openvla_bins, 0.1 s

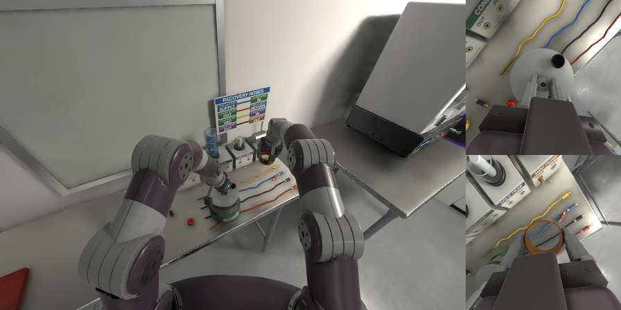R 168 -2 863, -1 47 88, 100 -3 3, 76. L -42 159 789, 16 50 85, 87 34 -36, 27. Base. Camera 817, 0 -73 -69

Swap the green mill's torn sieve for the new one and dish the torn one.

128 128 128 128 128 128 181 128 130 130 128 128 128 0 128 128 128
